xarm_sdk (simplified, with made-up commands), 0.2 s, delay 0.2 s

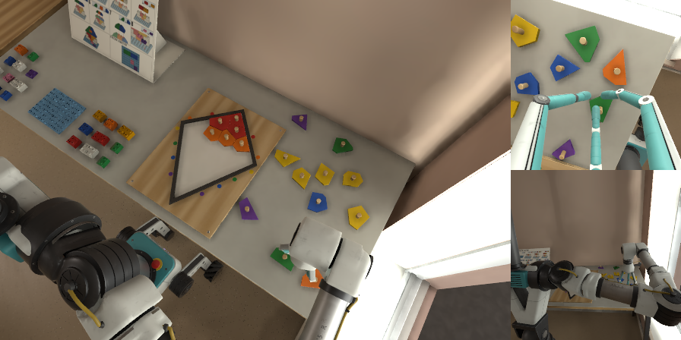R 379 -487 70, 9 -1 -100, -98 16 -9, 21, tips 0 -17 199, 15 9 199, -15 9 200. Base. Camera 207 -473 941, 31 25 -92, 60 -80 -1
arm.set_servo_cartesian([379.3, -486.8, 70.4, -174.9, 0.1, -99.4])
arm.set_gripper_position(104)
arm.move_thumb(0.0, -16.9, 199.1)
arm.move_index(14.6, 8.5, 199.1)
arm.move_middle(-15.2, 8.8, 199.7)
base.move(0.0, 0.0, 0.0)

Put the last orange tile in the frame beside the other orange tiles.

arm.set_servo_cartesian([357.8, -546.2, 47.7, -175.2, -1.5, -99.3])
arm.move_thumb(0.0, -16.0, 199.1)
arm.move_index(14.9, 8.3, 199.1)
arm.move_middle(-14.4, 9.0, 199.6)
base.move(0.0, -0.1, 0.0)
